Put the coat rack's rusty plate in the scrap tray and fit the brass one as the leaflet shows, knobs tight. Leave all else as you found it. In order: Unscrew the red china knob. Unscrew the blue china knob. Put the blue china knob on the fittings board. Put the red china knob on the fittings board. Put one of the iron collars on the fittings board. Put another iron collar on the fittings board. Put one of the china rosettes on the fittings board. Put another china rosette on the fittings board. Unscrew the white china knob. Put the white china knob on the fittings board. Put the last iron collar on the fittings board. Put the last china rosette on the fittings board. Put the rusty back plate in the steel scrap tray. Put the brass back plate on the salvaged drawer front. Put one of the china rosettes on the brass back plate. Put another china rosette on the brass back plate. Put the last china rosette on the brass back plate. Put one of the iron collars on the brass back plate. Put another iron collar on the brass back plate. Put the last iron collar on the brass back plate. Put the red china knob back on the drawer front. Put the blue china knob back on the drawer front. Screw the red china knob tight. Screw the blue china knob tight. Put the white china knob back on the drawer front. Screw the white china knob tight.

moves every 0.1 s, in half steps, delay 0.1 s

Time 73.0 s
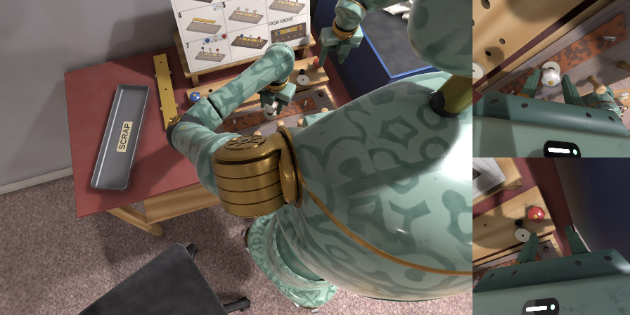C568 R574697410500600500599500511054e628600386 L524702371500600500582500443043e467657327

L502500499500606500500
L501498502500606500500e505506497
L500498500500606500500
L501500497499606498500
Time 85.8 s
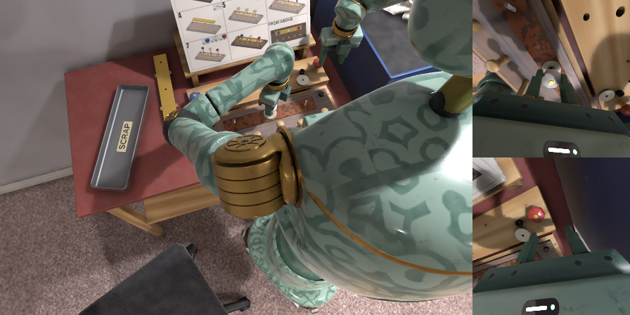C568 R574697410500600500599500511054e628600386 L524702371501600500545499589033e466655329

L500500500501504502510
L500500500501514502500
L500498500500552500500
L499498498498588501500e505506496
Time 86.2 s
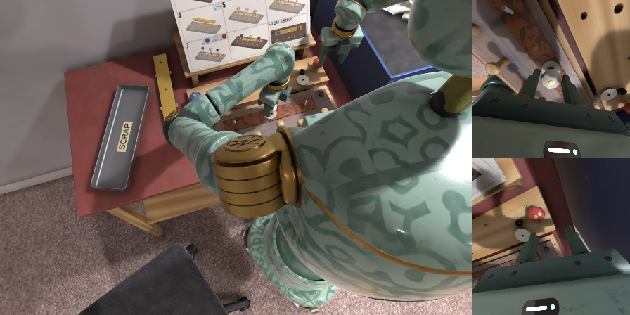C568 R574697410500600500599500511054e628600386 L524702371500600501553499585043e466655329

L499498498498606501500
L500500500500610500500
L500500500499610498500e503508497
L499500498499608498500
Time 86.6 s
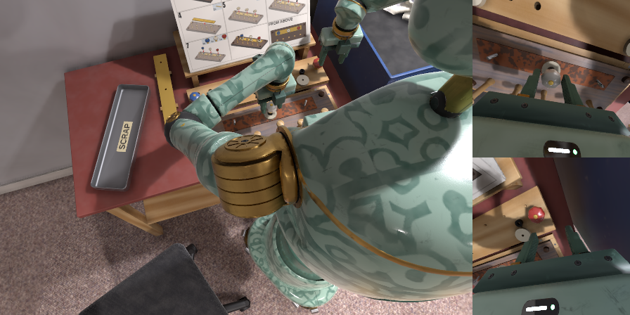C568 R574697410500600500599500511054e628600386 L524701371500600500598500522043e466655328

L501500497500608500500
L500498500500610500500e505506497
L500498500500610500500
L500500500500610500500
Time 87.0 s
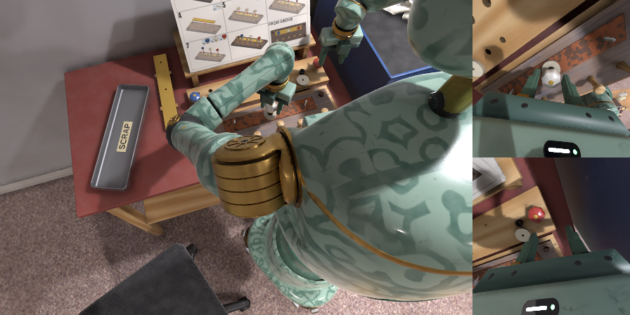C568 R574697410500600500599500511054e628600386 L524701371501600500583499444043e467657327

L500500500500608500500e506506495
L501500497500608500500
L501500497500610500500
L500500500500610500500e505506497
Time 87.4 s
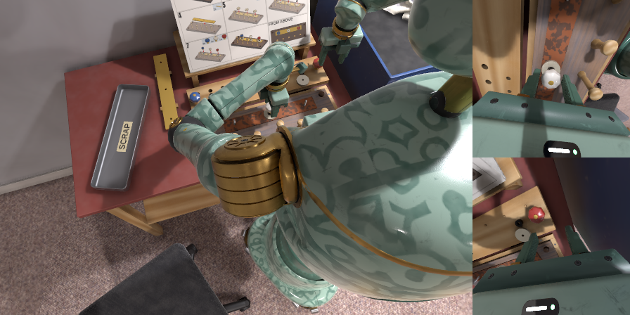C568 R574697410500600500599500511054e628600386 L524702371500600500516500401043e468658327

L500498500500610500500
L501498497500610500500e507508497
L499498498500610500500
L500500500499608498500
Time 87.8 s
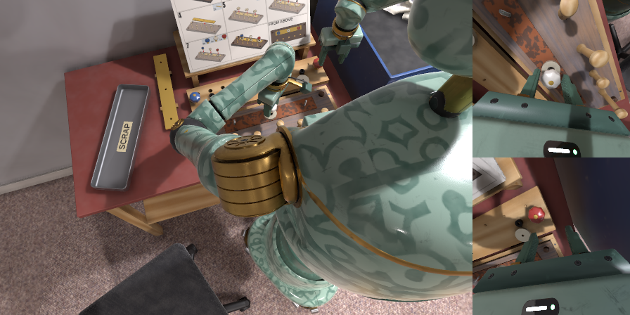C568 R574697410500600500599500511054e628600386 L524701371500600500438500421043e469659326

L500500500500608500500e507506497
L500500500500610500500
L500498500500610500500e508508494
L500500500500608500500
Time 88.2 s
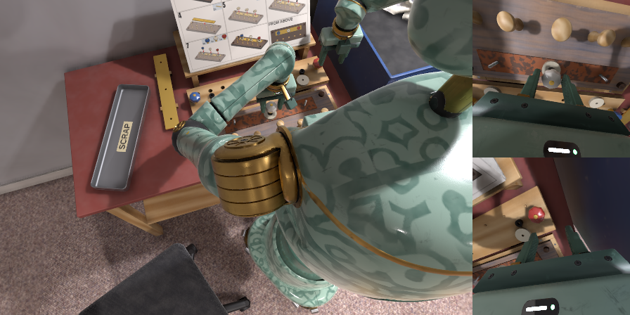C568 R574697410500600500599500511054e628600386 L524701371500600500400500491043e470660325

L501500497500608500500
L501498497499610498500e506508495
L500498500499610498500
L500500500500608500500
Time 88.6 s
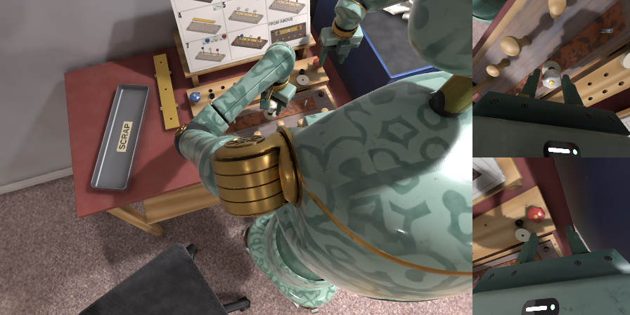C568 R574697410500600500599500511054e628600386 L524701371500600500425500566043e471662324

L500500500500608500500e507508497
L501500497500602500500
L501500497500564500500
L500498500500524500500
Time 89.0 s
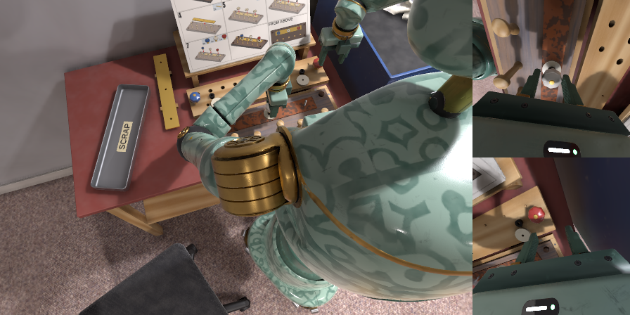C568 R574697410500600500599500511054e628600386 L524702371500600501491499600043e472664323

hold
L500500500500500500460
L500500500500498500460
L499500498500498500465
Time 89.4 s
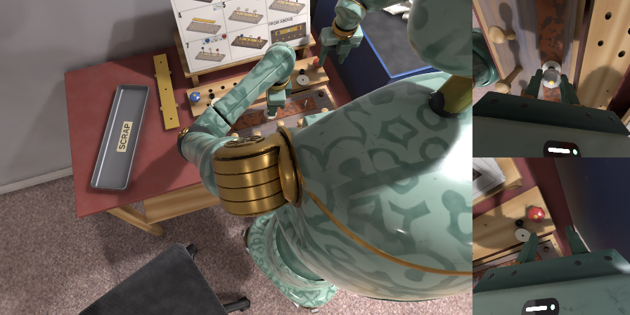C568 R574697410500600500599500511054e628600386 L524702371500600500496500600033e472663323

hold
L499500498500492500500
L499498498500454500500e500498500
L499498498500414500500
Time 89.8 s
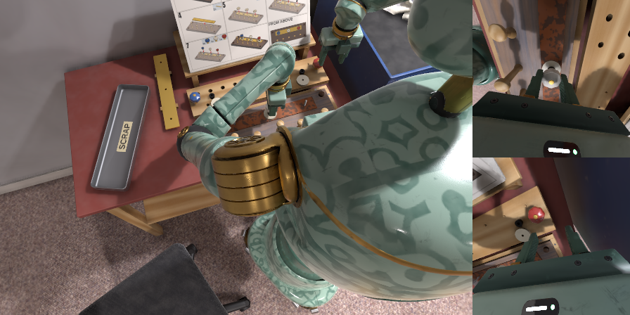C568 R574697410500600500599500511054e628600386 L524702371500600500489500599033e472663323

L499498498501394502500e495494504
L499498498501390502500
L499498498501388502500
L499498498501388502500e495494504
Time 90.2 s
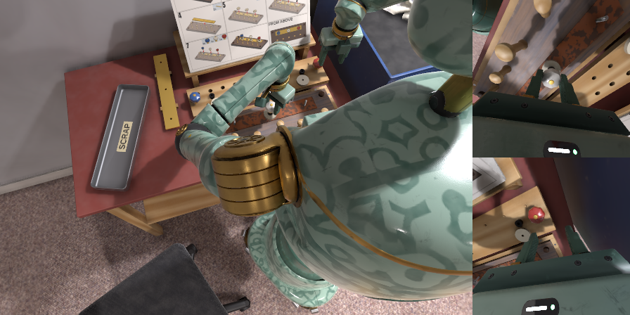C568 R574697410500600500599500511054e628600386 L524702371500600500422500563033e471662324

L501498497501390502500
L501498497501390502500
L501498497501388502500e496494506
L501498497499390503500
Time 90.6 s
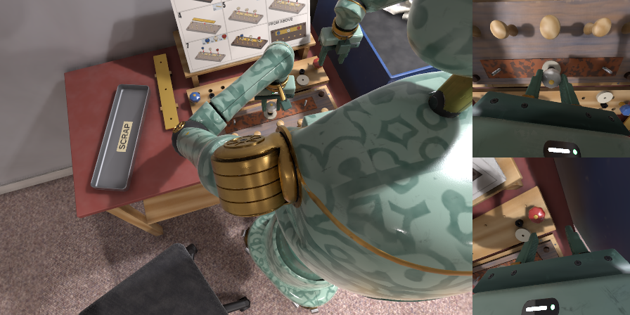C568 R574697410500600500599500511054e628600386 L524701372501600500400501496033e470661325

L501498497499390503500e498494505
L501498497499390503500
L503498497499390503500
L503498497499390503500e497492508
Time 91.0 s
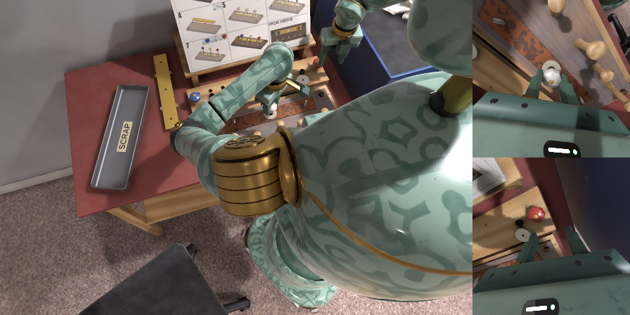C568 R574697410500600500599500511054e628600386 L524701371501600500443501418033e469660325

L503498497499390503500
L504498498499390503500
L504498498498390501500e499494507
L504498498498390501500
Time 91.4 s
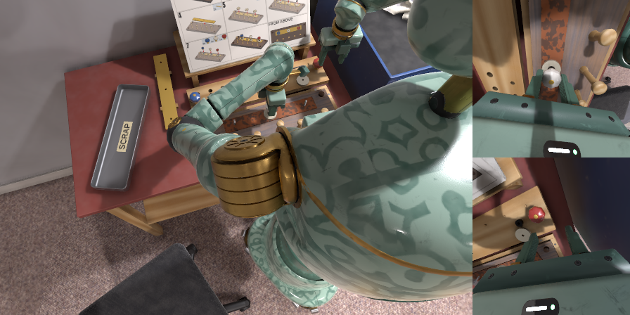C568 R574697410500600500599500511054e628600386 L524701371500600501522501402033e467658326

L502498499498390501500e500496504
L503498501500390500500
L503498501500390500500
L503500501500390500500e498494505
